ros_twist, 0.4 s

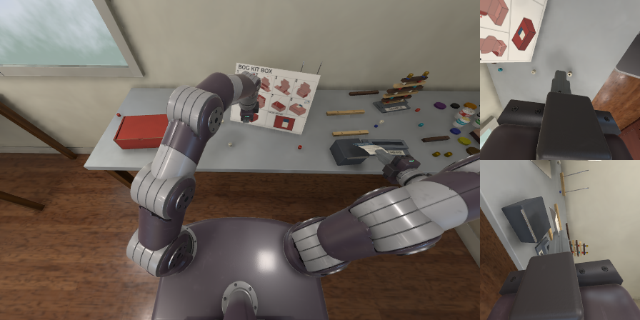R 393 -550 179, 95 9 -31, 31 2 95, 0. L 572 -28 188, 30 0 -95, -95 0 -30, 0. Base. Head 0 57. Camera 12 -3 719, 54 0 -84, 0 -100 0

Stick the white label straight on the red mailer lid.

right_twist: {linear: {x: -0.001, y: 0.000, z: 0.000}, angular: {x: 0.00, y: 0.00, z: 0.00}}
right_gripper: {position: 0.003}
left_twist: {linear: {x: -0.001, y: 0.000, z: 0.001}, angular: {x: 0.00, y: 0.00, z: 0.00}}
left_gripper: {position: 0.000}
cmd_vel: {linear: {x: 0.022, y: 0.076}, angular: {z: 0.010}}
head: {pan: 0.00, tilt: 0.00}
